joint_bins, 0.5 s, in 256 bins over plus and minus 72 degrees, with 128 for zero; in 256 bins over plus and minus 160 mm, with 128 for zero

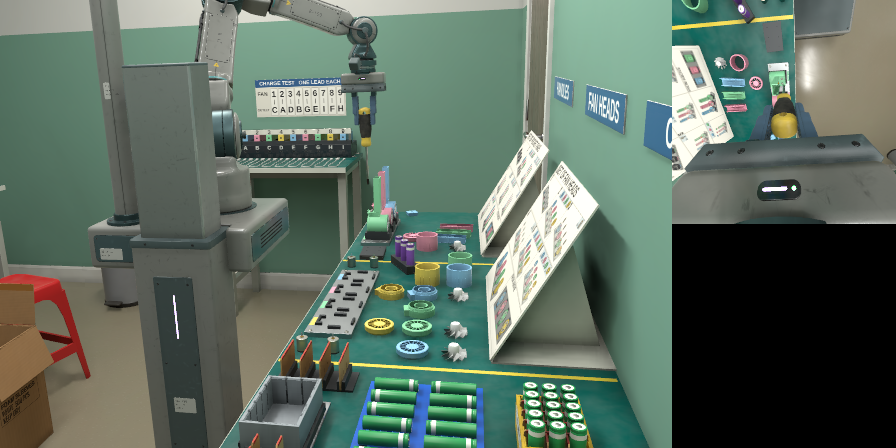R joints -19 32 -78 107 33 69 109, 401 -282 1132, -1 -1 -100, -1 100 -1, 31. Torso joints 583. Base. Camera -1285 -549 1285, 95 20 -24, 20 -98 -4

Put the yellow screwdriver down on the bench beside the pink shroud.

117 110 123 113 104 139 96 1 128 128 128 128
